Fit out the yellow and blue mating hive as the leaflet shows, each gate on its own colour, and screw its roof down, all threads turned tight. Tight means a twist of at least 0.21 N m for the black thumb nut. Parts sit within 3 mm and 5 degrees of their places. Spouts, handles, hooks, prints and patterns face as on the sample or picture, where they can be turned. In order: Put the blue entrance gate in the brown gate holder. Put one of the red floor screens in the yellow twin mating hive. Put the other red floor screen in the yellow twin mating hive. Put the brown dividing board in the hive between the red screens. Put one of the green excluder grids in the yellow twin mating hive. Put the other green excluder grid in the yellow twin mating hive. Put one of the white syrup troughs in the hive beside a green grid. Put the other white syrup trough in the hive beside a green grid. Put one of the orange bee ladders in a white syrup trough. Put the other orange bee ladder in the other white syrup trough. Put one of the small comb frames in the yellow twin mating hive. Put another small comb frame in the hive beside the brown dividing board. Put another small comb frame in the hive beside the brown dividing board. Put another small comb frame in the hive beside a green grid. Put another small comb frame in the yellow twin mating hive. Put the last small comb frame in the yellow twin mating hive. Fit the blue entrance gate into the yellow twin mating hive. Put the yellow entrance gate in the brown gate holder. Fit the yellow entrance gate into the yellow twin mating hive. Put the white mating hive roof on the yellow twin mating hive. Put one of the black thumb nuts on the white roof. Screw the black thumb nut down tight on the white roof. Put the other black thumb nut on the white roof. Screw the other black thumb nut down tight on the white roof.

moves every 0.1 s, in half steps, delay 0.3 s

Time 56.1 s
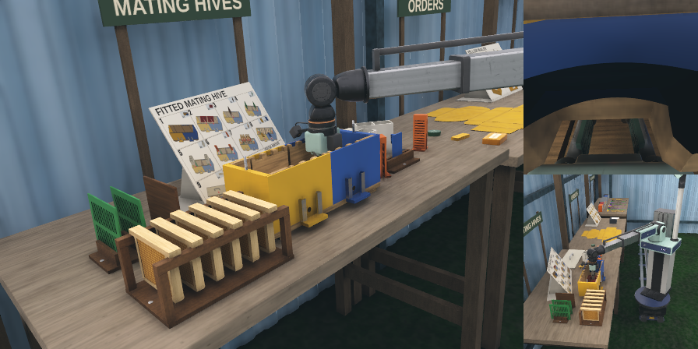C519 R530591497500600500575500566022e555533496

R500476500
R494452495502500501500
R483430490504498505500
R463418477510498513508
R437416464517496520500
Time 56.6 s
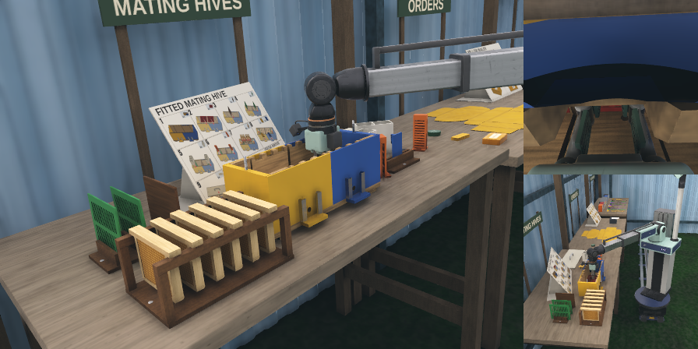C519 R530589497500600500575500566022e555532497

R415420450522494527500
R402424443525494529500
R398426440526494532500
R394428437527494533500
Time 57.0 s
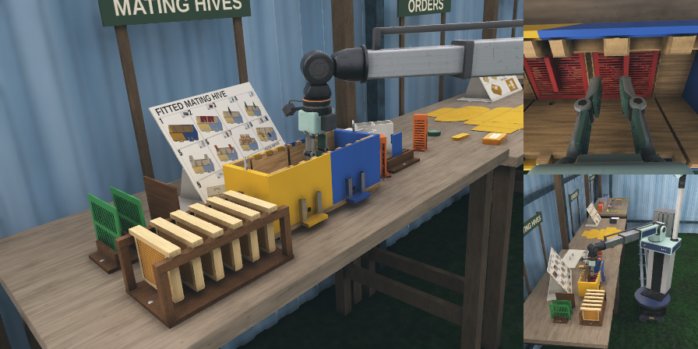C519 R523575493492599506574501567028e553521492

R391436435529492535500
R388448435531492536500
R387462434532492534500
R385472433533494535500
